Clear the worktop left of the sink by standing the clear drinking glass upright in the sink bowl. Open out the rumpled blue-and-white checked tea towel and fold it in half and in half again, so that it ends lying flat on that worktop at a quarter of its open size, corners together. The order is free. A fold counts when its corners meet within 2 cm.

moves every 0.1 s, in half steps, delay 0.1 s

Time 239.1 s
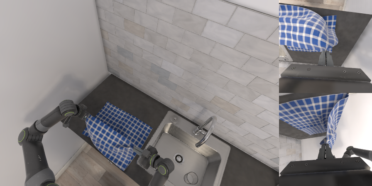C556 R508725304429551548441494419002e527751232 L433717353519594528416501554003e366702309

R527556549494508483500 L531566558
R527554549497510481500 L533564557502498499500
R527550547498512483500 L534560555
R528544544497510486500 L533554553501498502500
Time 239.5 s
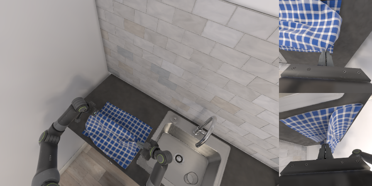C556 R514738316439562549436498423002e526749234 L440733367519594527416502553003e381720312

R529542541495508489500 L532550551499498503500
R531542540494506492500 L535550552499498503500
R529542541494506492500 L535550552502498504500
R529540541494506492500 L535550552
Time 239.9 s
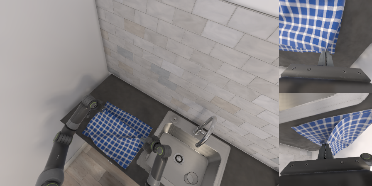C556 R520748326446568550432500427002e528746237 L447745379517595526415501552003e397729314

R528540540494506492500 L535550552506498499500
R526538539494506492500 L532548551
R523536533495506494500 L527542542
R522534527 L524538535504500498500
